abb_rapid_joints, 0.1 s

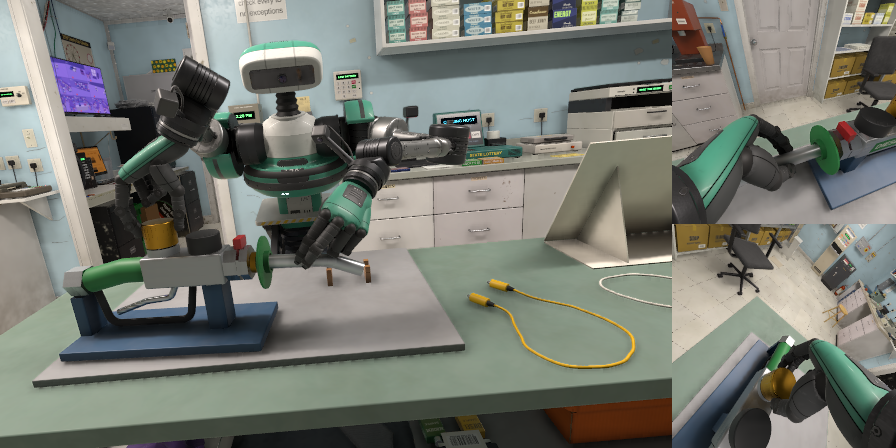R joints 121 0 -120 32 93 -107 110, 664 -162 200, -3 3 -100, 3 -100 -3, 41, tips 12 17 124, 23 73 125, 6 73 125, -10 43 56, -22 42 51. L joints 93 42 -79 85 79 -40 52, 676 61 133, 3 -60 -80, -100 5 -7, 14, tips 15 -31 124, 23 -60 125, 9 -61 125, -10 -43 56, -22 -42 51. Torso joints 178. Base. Camera 1233 111 329, -97 0 -26, 2 100 -9
T_ROB_R: MoveAbsJ [121.3,-0.4,-120.4,31.8,93.2,-107.1,109.6], vmax, fine, tool0;
T_ROB_R: g_MoveTo 40.7;
T_ROB_R: Set_thumb [11.6,17.2,124.1];
T_ROB_R: Set_index [23.1,72.7,125.2];
T_ROB_R: Set_middle [5.6,73.0,125.2];
T_ROB_R: Set_ring [-10.1,43.3,55.7];
T_ROB_R: Set_little [-21.9,41.8,50.8];
T_ROB_L: MoveAbsJ [92.6,41.5,-79.4,84.6,79.0,-40.2,52.3], vmax, fine, tool0;
T_ROB_L: g_MoveTo 14.4;
T_ROB_L: Set_thumb [15.0,-30.7,124.1];
T_ROB_L: Set_index [23.4,-59.5,125.1];
T_ROB_L: Set_middle [9.4,-60.7,125.0];
T_ROB_L: Set_ring [-10.3,-43.1,56.1];
T_ROB_L: Set_little [-22.0,-42.0,50.7];
Set_torso [178.4];
Set_base [0.0,0.0,0.0];

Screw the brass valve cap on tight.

T_ROB_R: MoveAbsJ [124.5,5.5,-119.1,43.8,91.6,-102.2,106.3], vmax, fine, tool0;
T_ROB_R: g_MoveTo 42.4;
T_ROB_R: Set_thumb [11.0,16.0,124.1];
T_ROB_R: Set_index [23.3,74.1,125.2];
T_ROB_R: Set_middle [5.8,73.6,125.2];
T_ROB_R: Set_ring [-10.2,43.6,55.6];
T_ROB_R: Set_little [-21.4,41.8,50.8];
T_ROB_L: MoveAbsJ [92.6,41.4,-79.5,84.6,78.8,-40.2,52.4], vmax, fine, tool0;
T_ROB_L: g_MoveTo 0.0;
T_ROB_L: Set_thumb [17.9,-64.0,109.0];
T_ROB_L: Set_index [20.7,-44.6,119.6];
T_ROB_L: Set_middle [6.0,-44.8,117.0];
T_ROB_L: Set_ring [-10.7,-42.6,55.9];
T_ROB_L: Set_little [-21.3,-41.2,51.4];
Set_base [0.1,0.0,0.0];
